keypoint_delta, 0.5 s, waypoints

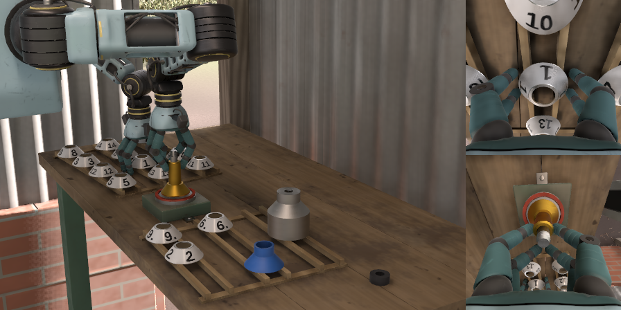R -149 490 1542, 0 100 0, -89 0 -45, 23, tips 19 -20 131, 19 20 131, -19 10 128, -19 -10 128. L -251 584 1816, 0 100 0, 82 0 57, 76, tips 19 46 131, 19 -46 131, -19 -46 131, -19 46 131. Base. Camera 599, -1 29 96, 100 2 0

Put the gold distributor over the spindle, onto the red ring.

R500502500487501493514501507t500506499i500490497m500498500r500502500 L500500500496499497504499502t500497500i500502500m500502500r500498500 B500500500
